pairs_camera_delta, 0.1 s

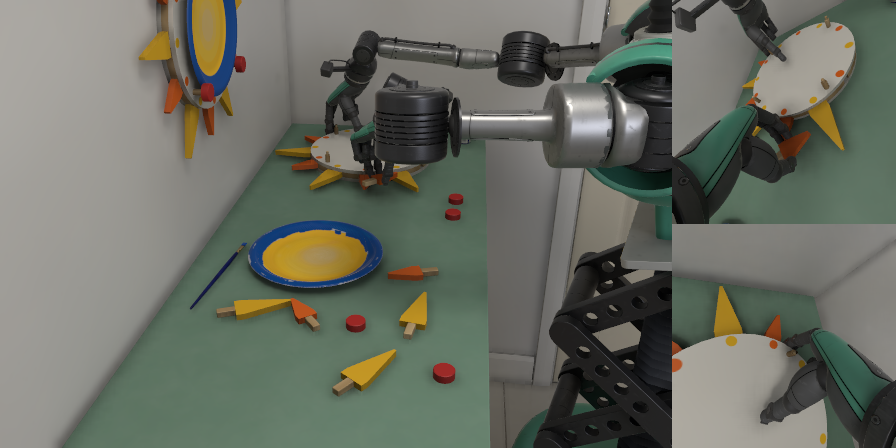R 22 -209 1640, 16 93 32, -61 -16 78, 96, tips 15 -12 123, 24 104 125, 6 107 126, -10 40 66, -21 39 60. L 88 -98 1392, 3 89 45, 45 39 -80, 24, tips 15 -28 124, 24 -66 125, 7 -68 125, -10 -42 56, -22 -41 51. Base. Camera 603, -3 -89 -46

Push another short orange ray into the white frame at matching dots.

R: position x=+0 y=+0 z=+0 thumb thumb_x=+0 thumb_y=+0 thumb_z=+0 index index_x=+0 index_y=+2 index_z=-1 middle middle_x=+0 middle_y=+0 middle_z=+0 ring ring_x=+0 ring_y=+0 ring_z=-1 little little_x=+0 little_y=+0 little_z=+0 | L: position x=+21 y=-6 z=+9 rotation rx=+0.7 ry=+9.4 rz=+4.6 grip=-15 thumb thumb_x=+1 thumb_y=-11 thumb_z=-3 index index_x=-1 index_y=+6 index_z=-2 middle middle_x=+0 middle_y=+4 middle_z=-1 ring ring_x=+0 ring_y=+0 ring_z=+0 little little_x=+0 little_y=+0 little_z=+0 | base forward=+0 left=+0 turn_left=+0.0
